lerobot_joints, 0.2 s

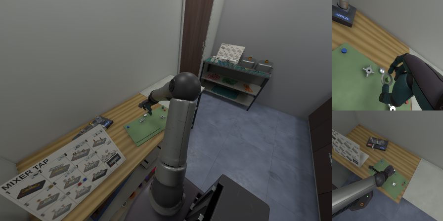R joints 66 38 31 96 9 19 -44, 519 -316 140, 1 0 -100, 99 -15 1, 17, tips 17 24 107, 18 68 108, 6 45 64, -10 41 58, -22 41 52. Torso joints 685. Base. Camera -6 88 756, 46 -56 -68, -77 -64 0
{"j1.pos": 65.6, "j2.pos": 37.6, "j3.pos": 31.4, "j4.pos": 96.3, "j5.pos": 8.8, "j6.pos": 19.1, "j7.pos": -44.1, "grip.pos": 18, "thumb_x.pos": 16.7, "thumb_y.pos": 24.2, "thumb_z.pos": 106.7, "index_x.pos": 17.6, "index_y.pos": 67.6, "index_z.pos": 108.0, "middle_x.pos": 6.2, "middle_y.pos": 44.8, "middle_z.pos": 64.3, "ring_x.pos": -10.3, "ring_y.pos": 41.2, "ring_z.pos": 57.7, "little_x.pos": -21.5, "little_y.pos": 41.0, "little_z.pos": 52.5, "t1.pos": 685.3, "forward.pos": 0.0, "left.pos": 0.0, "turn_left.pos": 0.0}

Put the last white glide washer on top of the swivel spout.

{"j1.pos": 50.8, "j2.pos": 34.9, "j3.pos": 24.0, "j4.pos": 95.5, "j5.pos": 7.9, "j6.pos": 17.5, "j7.pos": -33.3, "grip.pos": 2, "thumb_x.pos": 16.8, "thumb_y.pos": 25.7, "thumb_z.pos": 105.3, "index_x.pos": 18.3, "index_y.pos": 63.0, "index_z.pos": 106.4, "middle_x.pos": 6.2, "middle_y.pos": 44.8, "middle_z.pos": 64.2, "ring_x.pos": -10.5, "ring_y.pos": 41.5, "ring_z.pos": 57.3, "little_x.pos": -21.0, "little_y.pos": 40.9, "little_z.pos": 52.5, "t1.pos": 685.3, "forward.pos": 0.0, "left.pos": 0.1, "turn_left.pos": 0.0}
